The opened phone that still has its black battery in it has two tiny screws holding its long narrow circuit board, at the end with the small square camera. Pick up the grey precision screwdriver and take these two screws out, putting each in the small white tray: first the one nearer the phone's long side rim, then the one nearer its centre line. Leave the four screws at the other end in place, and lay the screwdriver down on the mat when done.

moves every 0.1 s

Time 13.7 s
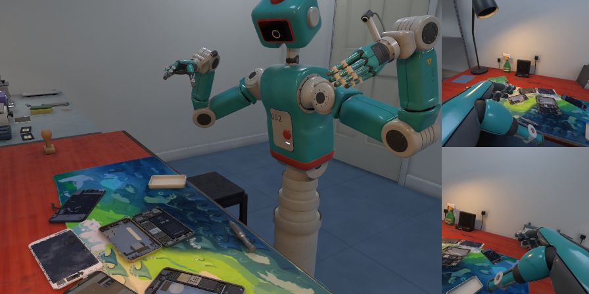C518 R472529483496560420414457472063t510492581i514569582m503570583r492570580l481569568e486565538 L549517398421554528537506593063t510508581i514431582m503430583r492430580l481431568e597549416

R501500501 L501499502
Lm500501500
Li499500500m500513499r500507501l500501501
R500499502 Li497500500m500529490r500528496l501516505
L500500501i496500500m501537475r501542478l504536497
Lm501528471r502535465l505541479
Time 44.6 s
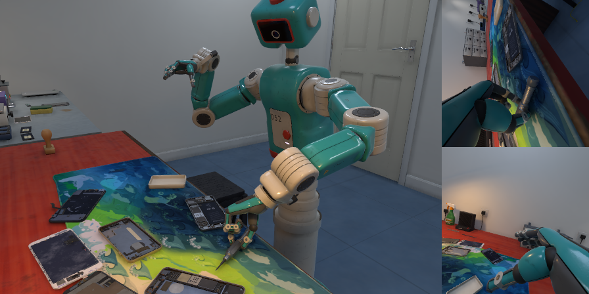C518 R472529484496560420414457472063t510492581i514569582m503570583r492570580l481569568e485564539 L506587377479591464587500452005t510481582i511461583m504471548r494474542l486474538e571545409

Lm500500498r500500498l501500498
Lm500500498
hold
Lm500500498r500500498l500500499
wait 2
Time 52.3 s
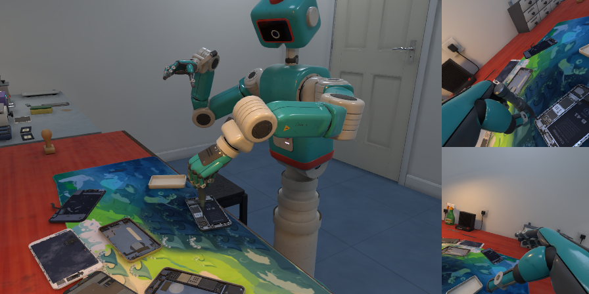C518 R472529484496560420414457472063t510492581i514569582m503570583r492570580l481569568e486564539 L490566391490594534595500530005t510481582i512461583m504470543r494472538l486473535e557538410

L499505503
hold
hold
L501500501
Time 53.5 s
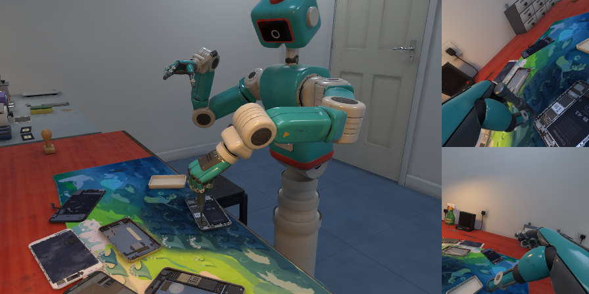C518 R472529484496560420414457472063t510492581i514569582m503570583r492570580l481569568e486564539 L490569392489595530596503528005t511480582i512460583m504470543r494472538l486473535e559540410

hold
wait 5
L501500501
L500501501
L500503501
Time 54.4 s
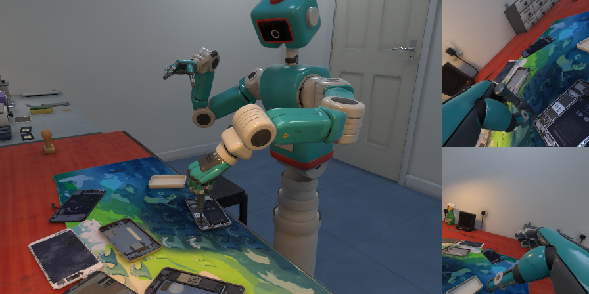C518 R472529484496560420414457472063t510492581i514569582m503570583r492570580l481569568e486564539 L490570392489595530596503528005t511480582i512460583m504470543r494472538l486473535e559540410

L501503502
L502502502
hold
L501501501
hold
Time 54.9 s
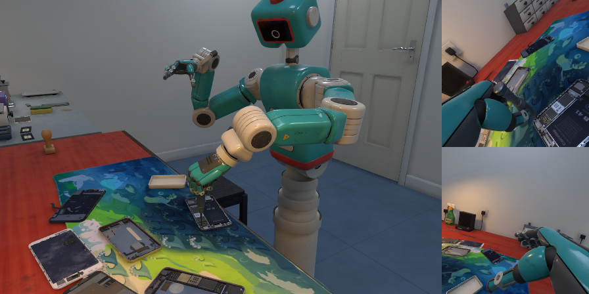C518 R472529484496560420414457472063t510492581i514569582m503570583r492570580l481569568e486564539 L490570392488595530596503528005t512480582i512460583m504470543r494472538l486473535e559540410

hold
hold
L502501502500492500500
L502501502500485500500
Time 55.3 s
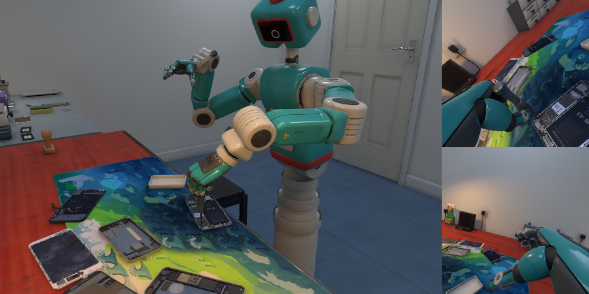C518 R472529484496560420414457472063t510492581i514569582m503570583r492570580l481569568e486565539 L490570392486595529594503535005t512480582i512460583m504470543r494472538l486473535e560540410

L502500501500481501500
L502500501500480500500
L502501502500480500500
L502500502500481500500e502494499
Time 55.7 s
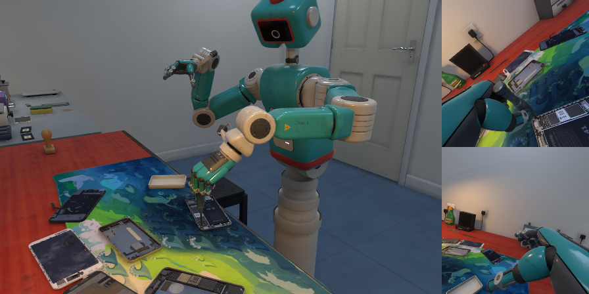C518 R472529484496560420414457472063t510492581i514569582m503570583r492570580l481569568e486564539 L490570392479595524580503559005t511480582i512460583m504470543r494472538l486473535e564539409

L502500502500481500500
L502500501500480500500
L502501502499480500500
L501501502499480500500
